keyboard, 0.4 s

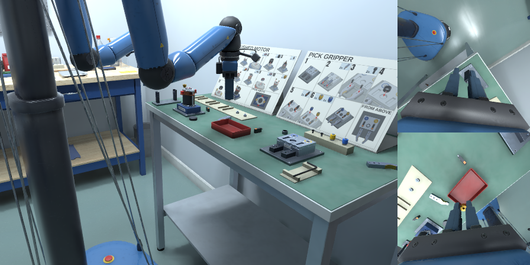R 110 248 1025, 3 100 2, -6 2 -100, 15. L -234 274 1365, 0 100 0, 28 0 96, 23. Base. Camera 380, 0 36 93, 100 -1 0

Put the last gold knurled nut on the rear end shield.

R> a54 r11 w79 i1 q26 l1 x6
